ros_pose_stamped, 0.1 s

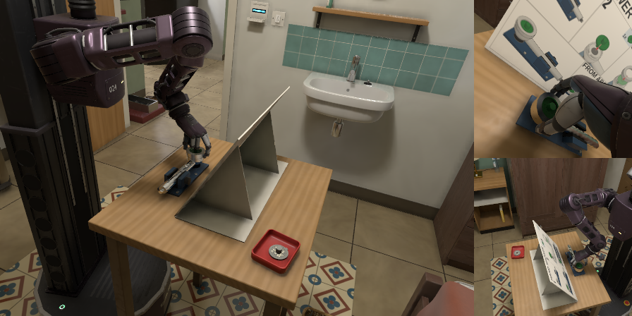R 357 -1 864, -1 -1 -100, 93 -37 -1, 63, tips 13 2 105, 20 78 106, 5 77 105, -8 34 55, -18 33 50. Base. Camera 541 -871 1356, -5 87 -50, 99 11 9
pose: {position: {x: 0.3573, y: -0.0011, z: 0.8641}, orientation: {x: 0.828, y: 0.561, z: -0.005, w: 0.000}}
gripper: {position: 0.0628}
thumb: {thumb_x: 0.0129, thumb_y: 0.0024, thumb_z: 0.1051}
index: {index_x: 0.0201, index_y: 0.0781, index_z: 0.1058}
middle: {middle_x: 0.0053, middle_y: 0.0774, middle_z: 0.1053}
ring: {ring_x: -0.0079, ring_y: 0.0339, ring_z: 0.0552}
little: {little_x: -0.0178, little_y: 0.0330, little_z: 0.0501}
base: {forward: 0.0000, left: 0.0000, turn_left: 0.000}

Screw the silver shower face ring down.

pose: {position: {x: 0.3570, y: -0.0014, z: 0.8639}, orientation: {x: 0.691, y: 0.723, z: 0.000, w: -0.003}}
gripper: {position: 0.0597}
thumb: {thumb_x: 0.0129, thumb_y: 0.0042, thumb_z: 0.1051}
index: {index_x: 0.0202, index_y: 0.0765, index_z: 0.1058}
middle: {middle_x: 0.0054, middle_y: 0.0743, middle_z: 0.1053}
ring: {ring_x: -0.0079, ring_y: 0.0340, ring_z: 0.0544}
little: {little_x: -0.0175, little_y: 0.0330, little_z: 0.0499}
